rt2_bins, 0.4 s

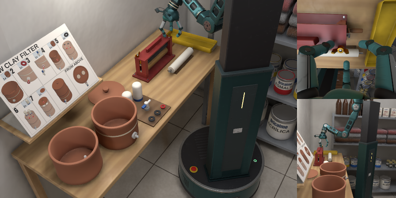R 388 241 937, 0 0 -100, 33 -94 0, 68, tips 0 -42 153, 37 21 153, -37 21 153. Base. Camera -1302 531 2021, 73 -6 -68, -13 -99 -6

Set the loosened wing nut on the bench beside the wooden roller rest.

0 122 137 126 127 128 133 199 128 140 128 117 121 128 139 121 128 128 128 128
